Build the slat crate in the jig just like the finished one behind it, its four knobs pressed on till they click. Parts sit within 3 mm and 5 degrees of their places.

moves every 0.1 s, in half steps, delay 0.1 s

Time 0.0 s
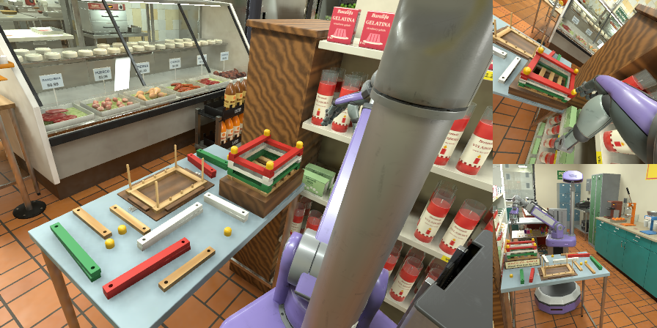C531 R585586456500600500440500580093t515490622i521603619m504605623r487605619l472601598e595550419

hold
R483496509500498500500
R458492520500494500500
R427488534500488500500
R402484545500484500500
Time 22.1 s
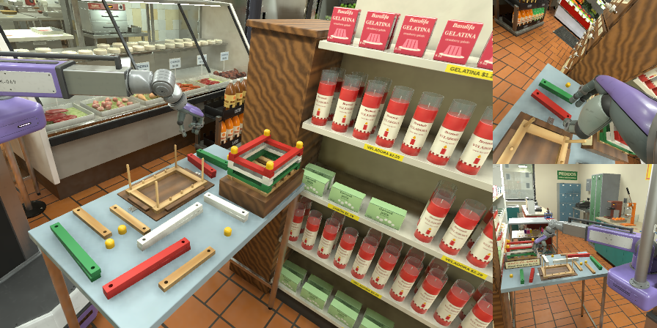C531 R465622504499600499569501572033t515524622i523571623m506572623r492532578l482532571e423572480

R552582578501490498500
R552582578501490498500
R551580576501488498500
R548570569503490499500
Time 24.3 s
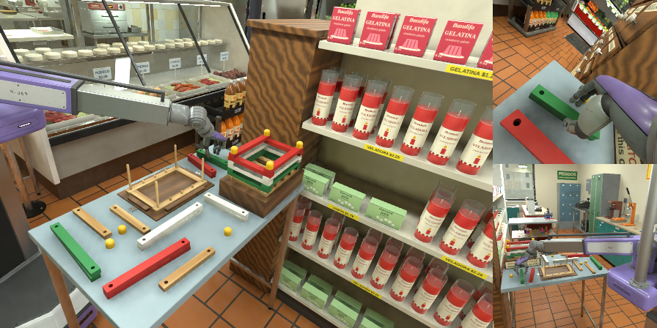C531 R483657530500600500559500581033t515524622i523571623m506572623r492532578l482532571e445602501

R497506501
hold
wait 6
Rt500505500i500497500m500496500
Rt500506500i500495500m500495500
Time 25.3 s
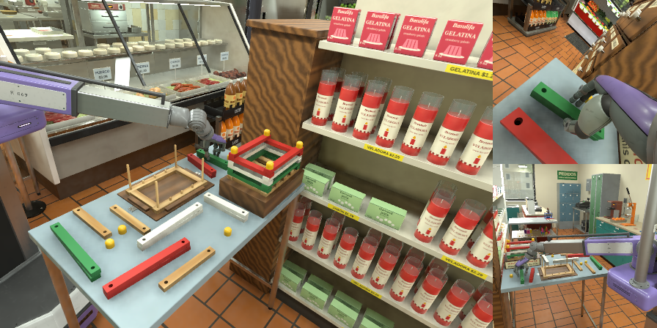C531 R483659530500600500559500581032t515524622i523571623m506572623r492532578l482532571e445604501

Rt500506500i500495500m500495500
Rt500505500i500495500m500495500
Rt500505500i500495500m500495500
Rt500503499i500498500m500499500
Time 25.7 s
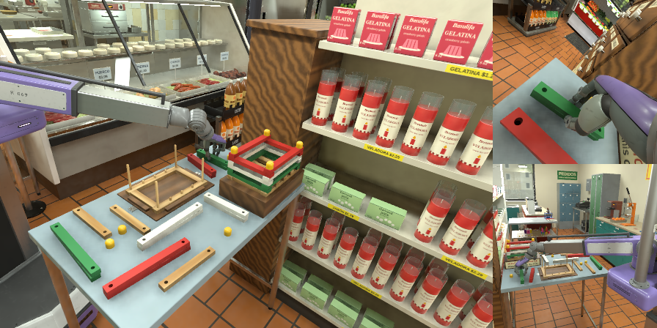C531 R483659530500600500559500581021t515529623i523566623m506566623r492532578l482532571e445604501

Rt501510496i500496499m500497498r500499497l501500498
Rt502516494i499493498m500493497r500499496l501499496
R497482498t502518494i499491498m500492497r500499496l502499496
R497454498i499490498m500491497r500499496l502499496
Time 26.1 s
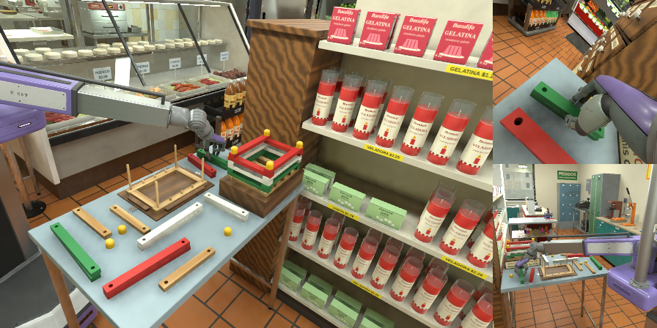C531 R483659530500600500559500581019t515531622i524565623m506566623r492531575l482532568e445604501

R490424485r500499496l502500496
R477404464r500499496l501499496
R465400441r500499496l501499496
R454406423t502517494r500499496l501499496
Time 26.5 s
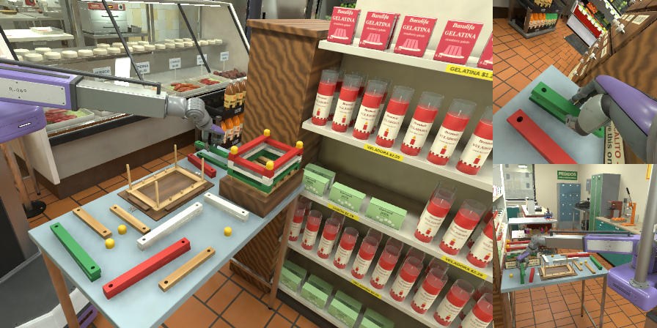C531 R481645526500600500559500581019t515531622i524565623m507565623r492530571l483531562e443594499

R451418414r500499496
R447426404r500499496
R445434403r500500496l500501499
R446446406
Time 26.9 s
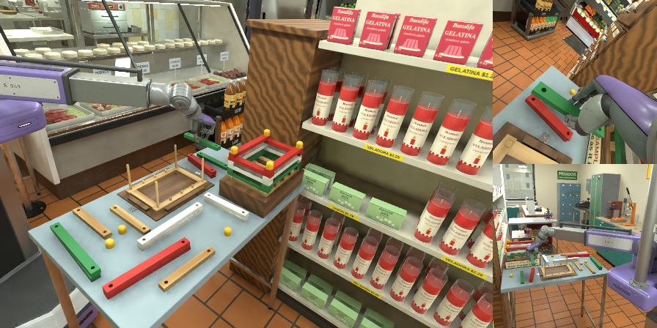C531 R472630510500600500559500581019t515531622i524565623m507565623r492528567l484530559e434580485

R455466418502500501500
R465494436r500500497l500501499
R478516462500500500500
R488526484
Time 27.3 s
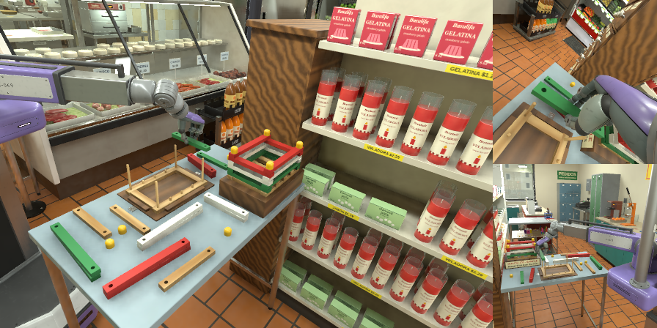C531 R464625496500600501559499581019t515531622i524565623m507565623r492529565l483531557e425575471

R496522495
R498512499
hold
hold
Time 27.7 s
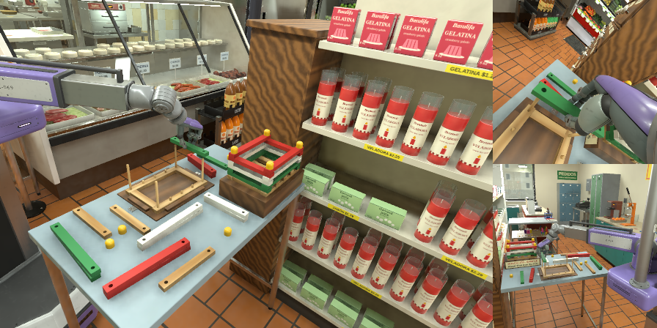C531 R463629495500600501559499581019t515531622i524565623m507565623r492529564l483531556e424578470

hold
R498498496
R497502494501504498500
R495506493
R496510495503504499500
R497510498
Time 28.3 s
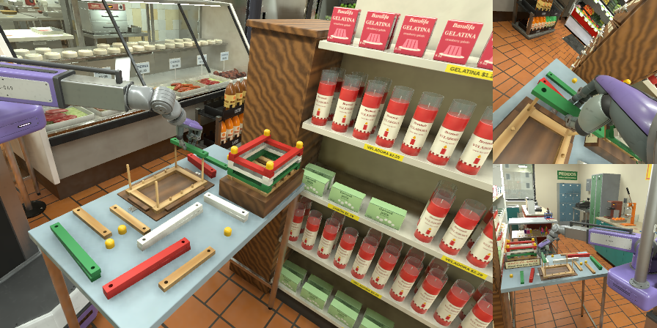C531 R463630494501600501560499580019t515531622i524565623m507565623r492529564l483531556e423579469

R498512499
R498512499
R498512499
R498508499t503517494
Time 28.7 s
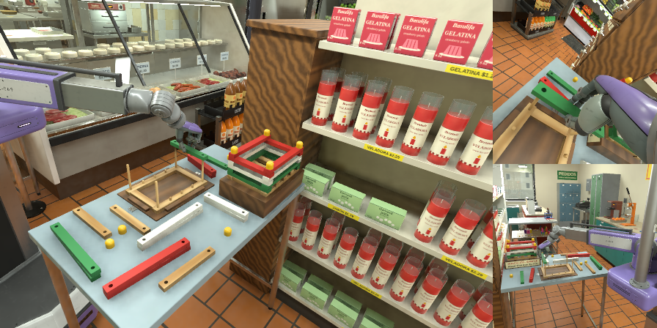C531 R463633494501600502561498579019t515531622i524565623m507565623r492529564l483531556e423582469

hold
hold
hold
R497518498
R497540498
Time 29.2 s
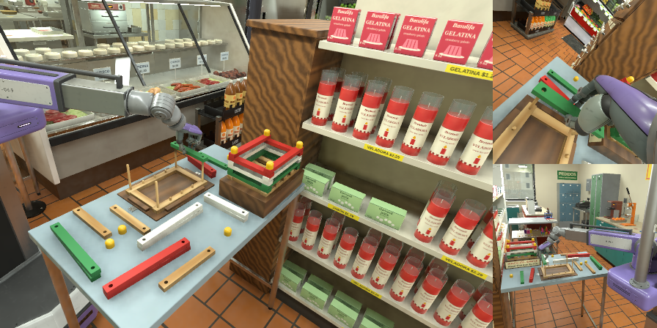C531 R463634494501600502561498579019t516531622i524565623m507565623r492529564l483531556e423583469

R498566499
R498578499
R498578499
R498568499
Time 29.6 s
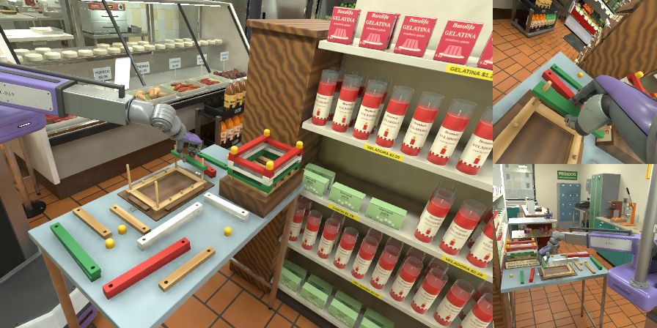C531 R463645494501600502561498579019t516531622i524565623m507565623r492529564l483531556e424592469

R498552499
R498538499
R498518499
R498506499
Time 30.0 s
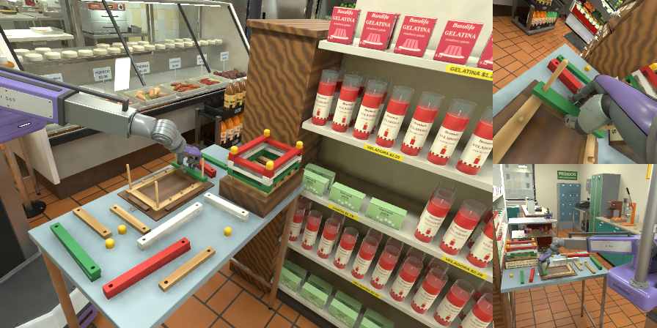C531 R463656494501600502561498579019t516531622i524565623m507565623r492529564l483531556e424602469

hold
hold
R498498499t502513496i498492498m499493497
R498500499t501504499i499497500m500498499
Rt500499500i500501500m500501500r500500501
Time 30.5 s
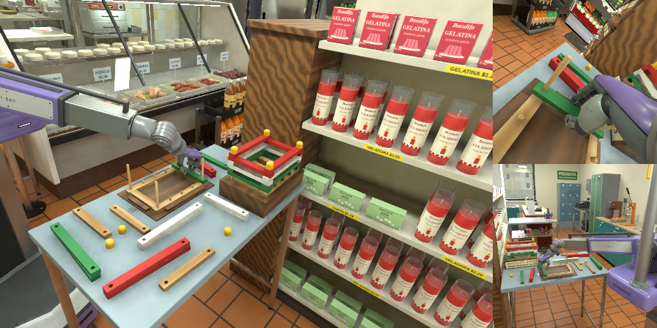C531 R463657494501600502561498579019t516531622i524565623m507565623r492529564l483531556e424603469

Rr500500499
Ri500501500m500501500r500500499
Rt500499500i500501500m500501500r500500499
Rt500497500i500504500m500503500r500500501l500500501
R497494498t500493500i500505500m500506500r500500503l500499504
R497470498t500495500i500504500m500504500r499501507l500499507
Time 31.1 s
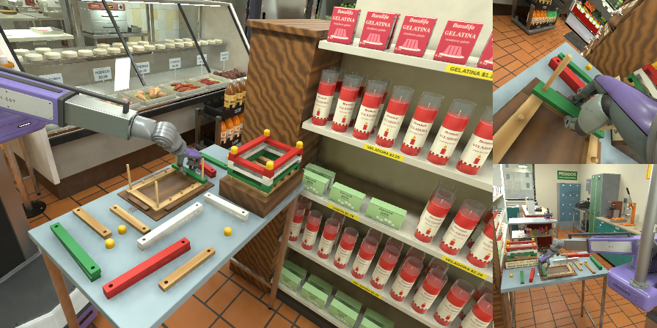C531 R463658494501600502561498579025t516528622i524568624m507568623r492529564l483531556e424603469

R497438498i500502499r499501505l500500505
R498408499500504500500r499503506l500501508
R498390496500508500500r500502505
R501384482500520500500r500501503l500501505
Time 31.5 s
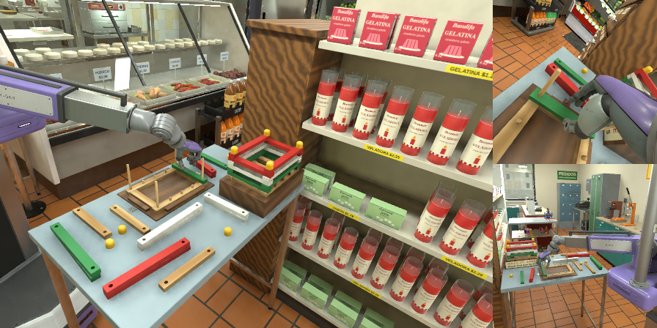C531 R463648494501600502562498579033t516523622i524571623m507572623r492530572l483531563e423595469

R503390463500532500500r500500502
R510414434500540500500r500500502l500501502
R515440410500542500500l500501502
R519470391500542500500l500501502
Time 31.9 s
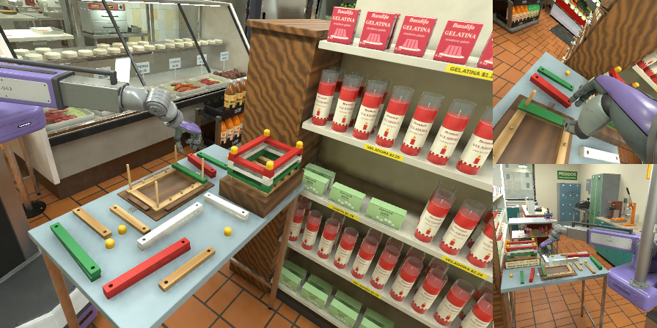C531 R464628488501600502575498567034t516523622i524572623m507572623r492531577l482532568e420578466

R519490384500542500500
R518502381498542499500l500500502
R519506379498542499500
R520506378498542499500
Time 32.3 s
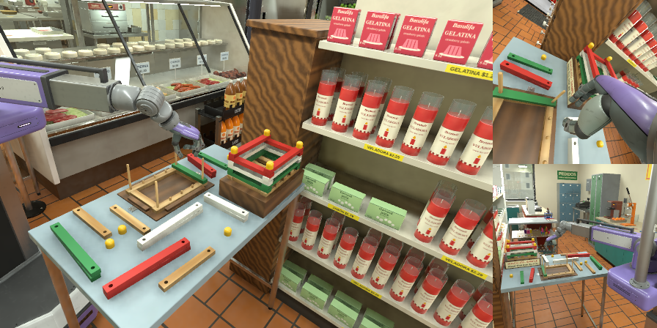C531 R468625467501600502590498544034t516523622i524572623m507572623r492531578l482532570e419575454

R521506380498542499500
R521506380498544499500
R519506379499544502500
R519506379499542502500
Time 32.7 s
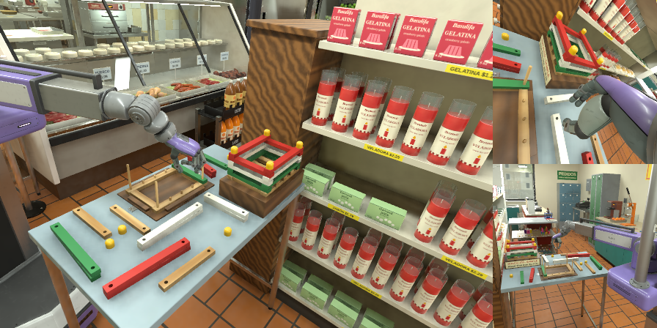C531 R472626444502600501598498517034t516523622i524572623m507572623r492531578l482532571e420576441

R521504380497542501500
R521506380498542499500
R521506380498542499500
R519512379500542500500
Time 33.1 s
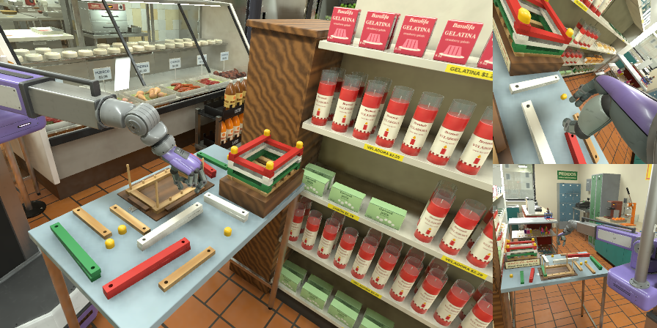C531 R476627422501600501599499490034t516523622i524572623m507572623r492531578l482532571e424577428

R519518384497542501500
R517534390497542501500
R518550397497542501500
R515570414500540500500
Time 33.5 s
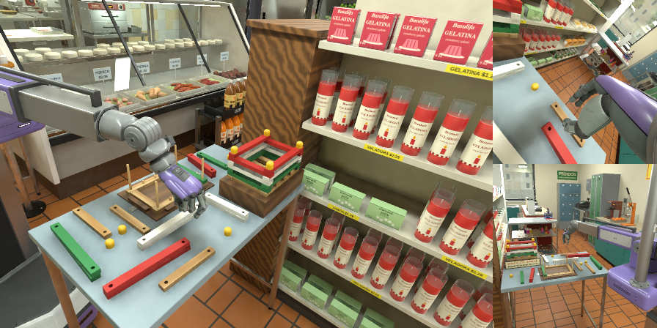C531 R480631400501600500593500463034t516523622i524572623m507572623r492531578l482532571e429580415

R511582433500540500500
R505582459498534499500
R502568480498526499500
R499542495
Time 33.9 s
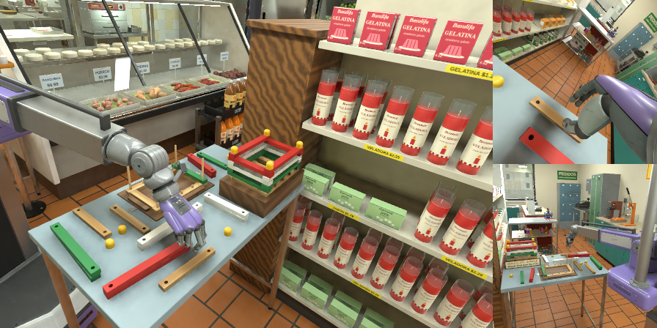C531 R483645386501600501580500440034t516523622i524572623m507572623r492531578l482532571e435592409

R500516500
hold
R497500501
hold
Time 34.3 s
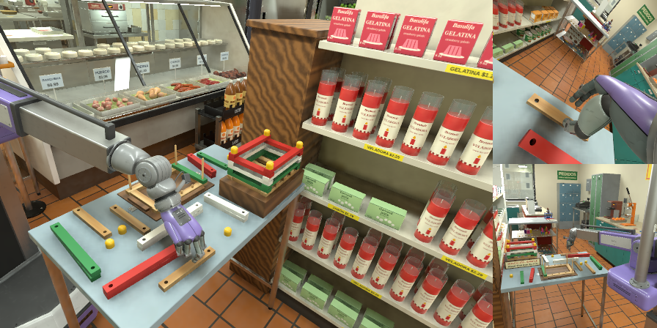C531 R483650385501600500577499436034t516523622i524572623m507572623r492531578l482532571e436597410

hold
hold
R497498501500502500500
hold
hold
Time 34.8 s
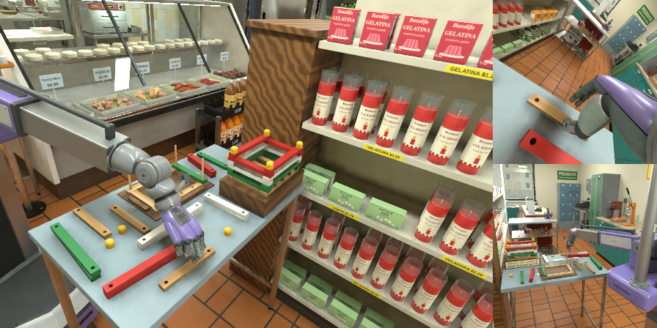C531 R483650385501600500576499435034t516523622i524572623m507572623r492531578l482532571e436597410

hold
R498518499
R498538499499500502500
R499552497
R498546499
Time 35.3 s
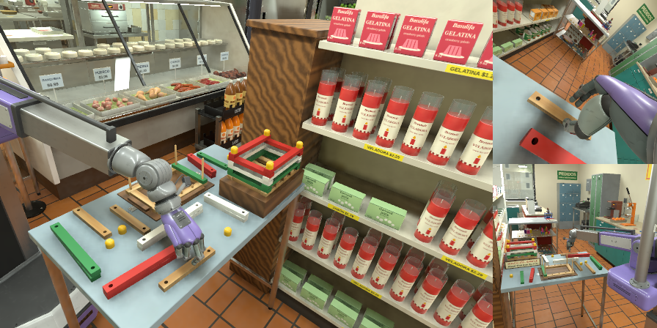C531 R483654385500600500576500435034t516523622i524572623m507572623r492531578l482532571e436600410

R497540498
R496530500
hold
R497506501
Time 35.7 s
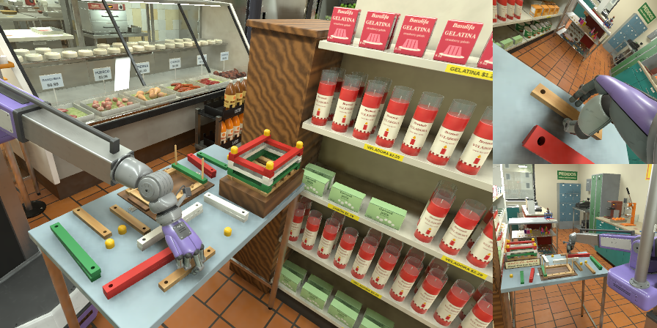C531 R483662385500600500576500435034t516523622i524572623m507572623r492531578l482532571e436607410

Rt499500500
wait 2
Rt500504500i500498500m499496500
Rt500506500i500496500m499494500
hold
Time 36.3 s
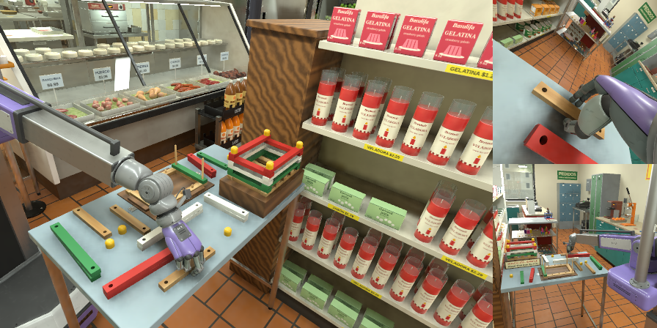C531 R483663385500600500576500435031t515524622i524571623m506570623r492531578l482532571e436608410

Rt500506500i500496500m500495500
Rt500505500i500496500m500495500
Rt500503500m500497500
Rt500500499i500496500m500500499
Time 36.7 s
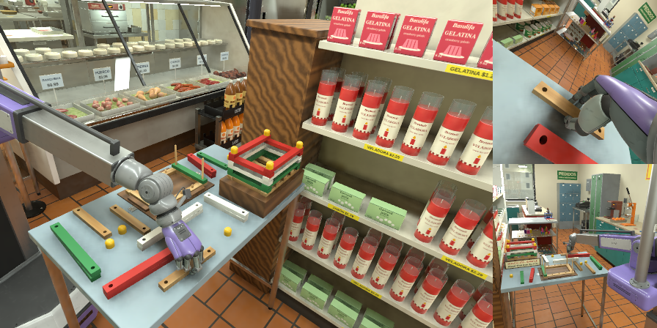C531 R483663385500600500576500435022t515529623i524566623m506565624r492531578l482532571e436608410

Rt500504499i499500500m500497499
Rt501510497i499498499m500494498r500499498l501500499
Rt501517495i499495499m500491497r500499496l501499496
Rt502519493i499492498m500490496l502499496
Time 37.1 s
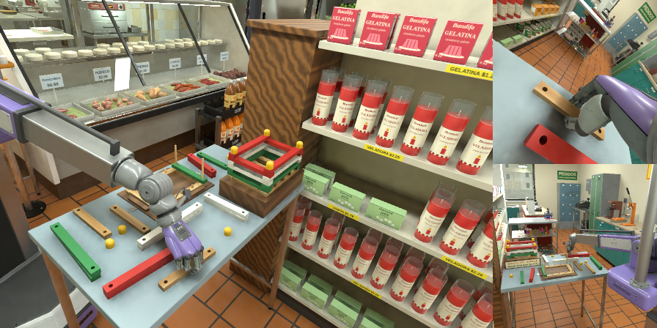C531 R483663385500600500576500435020t515529622i524565623m506564623r492531577l482532570e436608410

Rr500499496l502499496
R498484499500498500500r500499496l502500496
R498458499500494500500t501517494m499490496r500499496l501499496
R498426503500486500500r500499496l501499496
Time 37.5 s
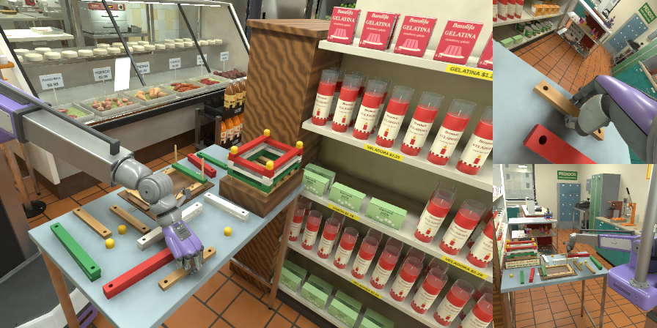C531 R483662385500600500577500436019t516531622i524565623m507564623r492530573l483531564e436607410

R494404510500474500500r500499496l501499496
R490398525500464500500r500499496
R485402542501458498500r500499496
R480414562503458499500r500499496l500501499
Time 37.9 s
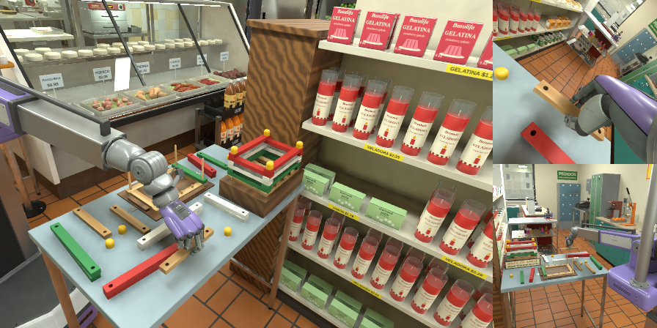C531 R482645388499600499587500450019t516531622i524565623m506564623r492529568l484530559e434594409

R476432578503458499500
R472450592500458500500
R470468600500458500500t500517494r499500497l500501499
R468480604500458500500
